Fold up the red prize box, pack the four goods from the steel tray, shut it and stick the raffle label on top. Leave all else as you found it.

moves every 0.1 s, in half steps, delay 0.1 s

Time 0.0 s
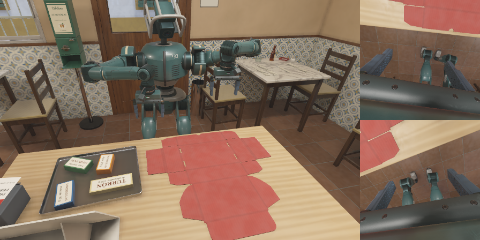C532 R466626456500600501400500493110e396579482 L555603473500600500400500493110e601560532

hold
R500496500 L500496500
R500484500e500484500 L500484500e500484500
R500468500e500468500 L500468500e500468500
R500456500e500458500 L500456500e500458500
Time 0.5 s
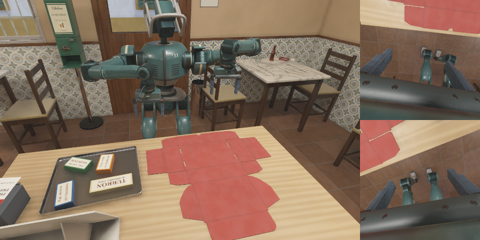C532 R466623456500600501400500493110e396578482 L555600473500600500400500493110e601559532

R500450500e500454500 L500450500e498456499
R500450500e500454500 L500450500e498456499
R500458500e500458500 L500458500e500458500
R500460500e500460500 L500460500e500458500
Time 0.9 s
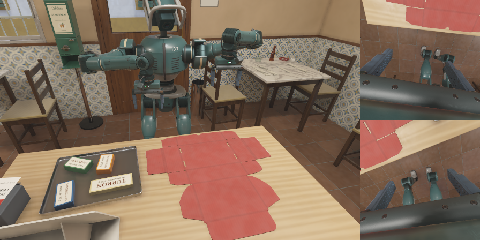C532 R466613456500600501400500493110e396568482 L555590473500600500400500493110e601549532

R500458500e500458500 L500460500e500458500
R500460500e500460500 L500460500e500460500
R500462500e500460500 L500462500e500460500
R500464500e500462500 L500462500e500462500
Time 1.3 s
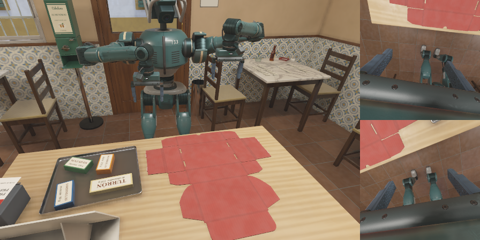C532 R466604456500600501400500493110e396559482 L555581473500600500400500493110e601540532

R500470500e500466500 L500470500e502464501
R500484500e498478499 L500484500e502476501
hold
hold
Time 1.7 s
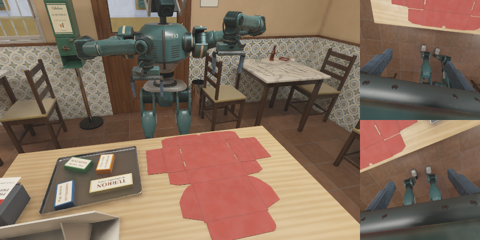C532 R466599457500600501400500493110e396552482 L555575473500600500400500493110e601533532

hold
hold
hold
L497500501
L492502502501498505500
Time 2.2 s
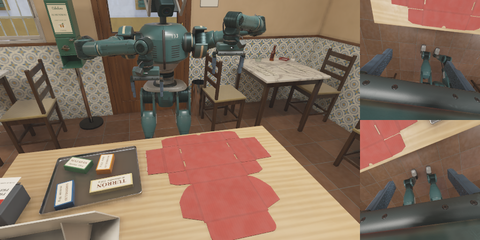C532 R466599457500600501400500493110e396552482 L555576473500600500400500493110e601533532

L484504504504494509500
L478504506504492512500
L470504508504490516500
L462504512507486523500
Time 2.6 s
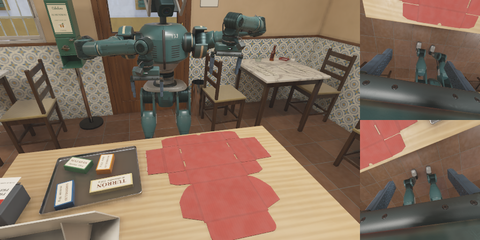C532 R466599456500600501400500493110e396552482 L551576474493600502401493488110e601534531

L457504514510482527500
L450500514513480529500
L443496517517476534500
L438490519521472536500
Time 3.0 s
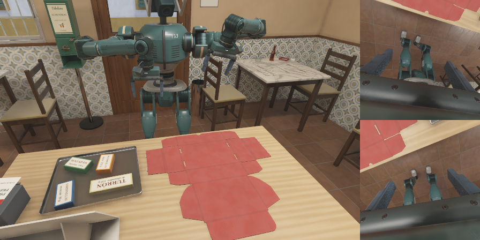C532 R466599457500600501400500493110e396552482 L540577477472596508407475473110e602536531

L435482519524470538500
L432474520531468542500
L432466520536464545500
L434456517542462546500
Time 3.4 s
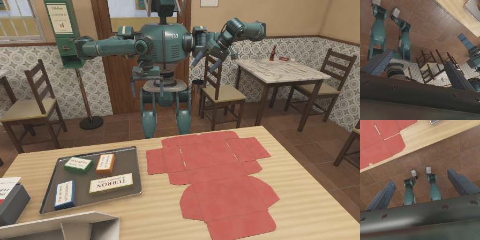C532 R466599457500600501400500493110e396552482 L526572482442580516428458445110e603540532

L439444512549460546500
L446434505556460547500
L453426497564460550500
L462420489572460550500
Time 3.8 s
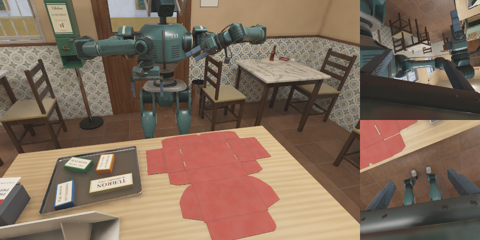C532 R466599457500600501400500493110e396552482 L512559484413546519464468412110e605544533

L477416479578462549500
L491416469584466550500
L505418456592468553500
L519426444598472554500
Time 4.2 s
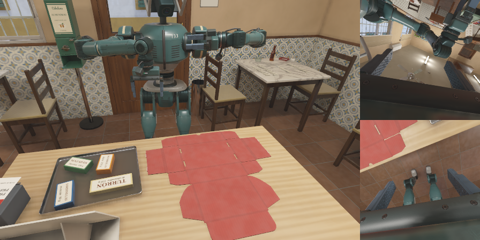C532 R466599457500600501400500493110e396552482 L508541478400502507494521402110e607549535

L534436436604476555500
L546450427608482557500
L554466425607488559500e508530514
L563480426606492564500
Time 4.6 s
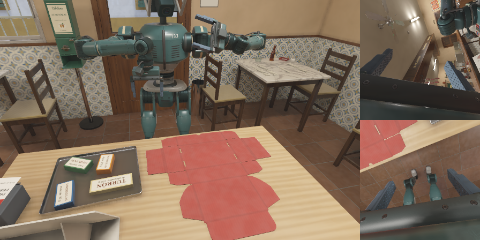C532 R466599457500600501400500493110e396552482 L516528464409467476485583446110e608553538

L565496430605498565500
L560512431604502567500
L546536427608500565500
L524562428607498550500
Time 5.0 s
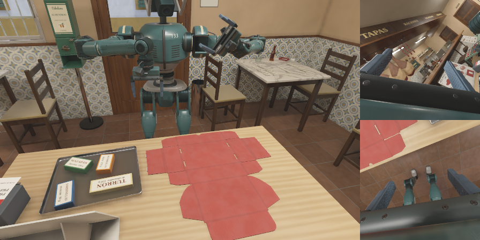C532 R466599457500600501400500493110e396552482 L529529448428460443442579518110e610558542

L503578441595496531500
L489586456583494517500
L485592470580492510500
Re500502500 L490592482575490507500e492496479
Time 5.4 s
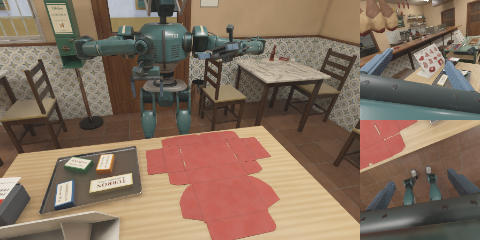C532 R466599457500600501400500493110e396552482 L529547436437495423426535558110e609559539

L491590495572488504500
L493588508571486503500
L495586520569484502500
L500580531565482497500
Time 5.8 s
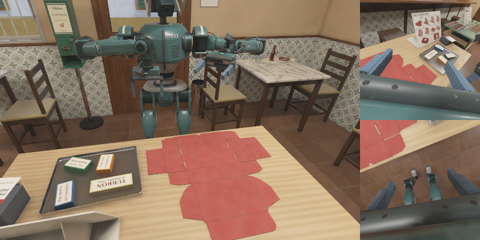C532 R466599456500600501400500493110e396552482 L528567436444536425420499559110e607558534

L503572537561482495500
L507566544560482494500e488496477
L508560549556480492500e488500477
L512552554553480490500e489498479
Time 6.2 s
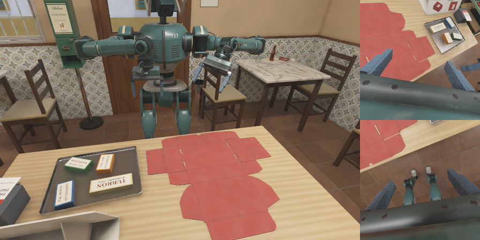C532 R466599456500600501400500493110e396552482 L529582445456569442412478542110e605557530

L516544556548482487500e491498483
L517534554543482486500
L518528552540482484500
L520522552535484484500
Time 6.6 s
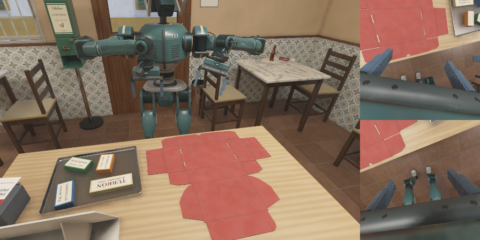C532 R466599457500600501400500493110e396552482 L532591457471589465405476519110e603556527

L520516549533484485500
L520512545528486484500e490500485
L520508540525488485500
L518506536523490486500
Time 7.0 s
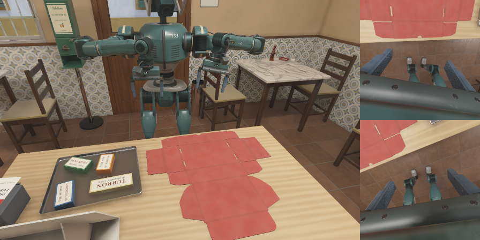C532 R466599456500600501400500493110e396552482 L537594467485598483401486504110e602555524

L517502531518490485500
L514500527514492488500
L512498523512494491500
L510498518510496492500e495506492
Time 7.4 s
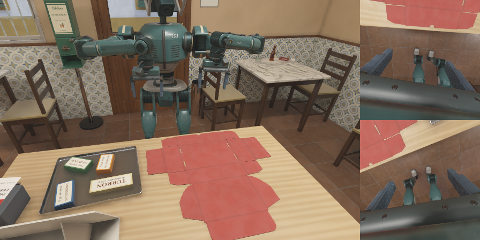C532 R466599457500600501400500493110e396552482 L540594474496600496400496495110e601554522

L507500511506496494500e498506496
L504500505505498496500
hold
L500500500500500500500
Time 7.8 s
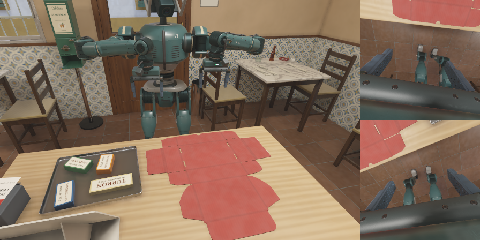C532 R466599457500600501400500493110e396552482 L542594476500600500400500493110e600554521

hold
hold
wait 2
R505502503502502497500
R514502508505502491500
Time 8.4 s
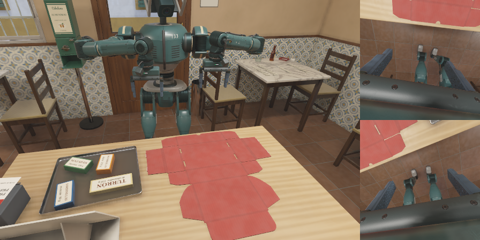C532 R466599456500600501400500493110e396552482 L542594476500600500400500493110e600554521

R522504513505504487500e495502501
R530504520509508482500e495502501
R537502527513510478500e495504501
R545502529516512473500e495508501
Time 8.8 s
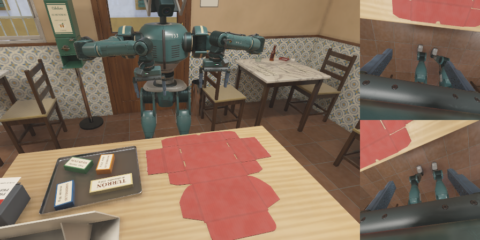C532 R470599459509599505401510497110e395553483 L542594476500600500400500493110e600554521

R552498534518514469500e492514502
R558490539522518467500e492516502
R562482544529522464500e485514505
R565472543534526459500e485516505
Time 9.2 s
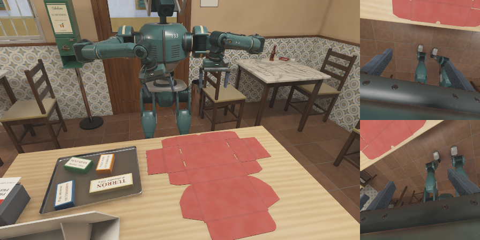C532 R482599467533593517406531511110e394556483 L542594476500600500400500493110e600554522

R568462543539528458500e485520505 Le500498500
R567450540545532457500e485520505
R563440531551536458500e481522508
R558428523556540457500e480524509
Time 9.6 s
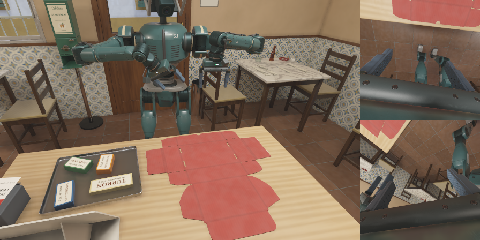C532 R496590476564571530424550542110e391559484 L542594476500600500400500493110e600554522

R550420509563542456500e483524509
R541416494570544458500e479524511
R529418478575546461500e485526510
R517420459581548462500e481526512
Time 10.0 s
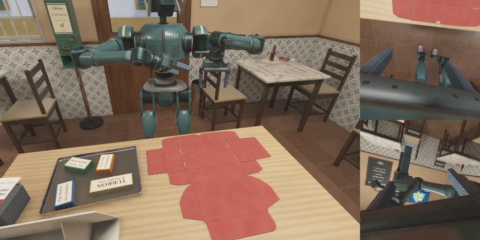C532 R508574478590531529460537584110e387564486 L542594476500600500400500493110e600554522

R504430442586548465500e481524512
R490442424589550467500e480520514
R476460411596550469500e480518514
R461476398603550468500
